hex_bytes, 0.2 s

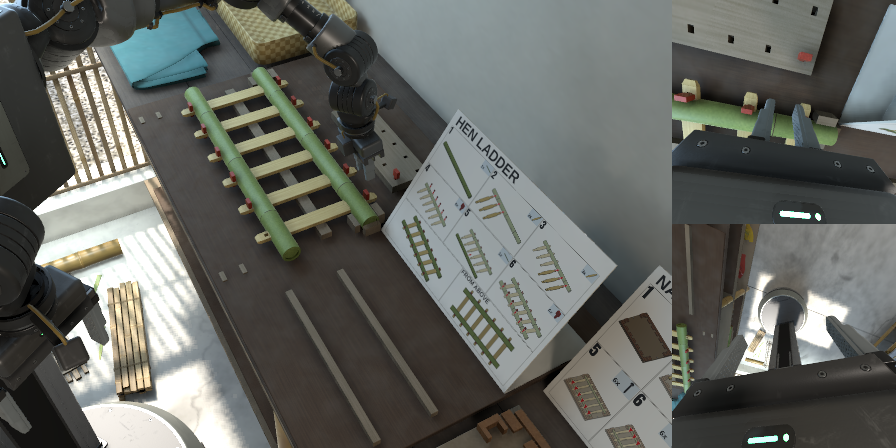R -295 669 388, 0 100 0, -48 0 -88, 110. L 67 1013 1082, 15 99 8, 46 0 -89, 26. Base. Camera 1092, 0 74 67, 100 0 0

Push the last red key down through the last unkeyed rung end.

8008008008008008000009C8862854800800800C3F800800800
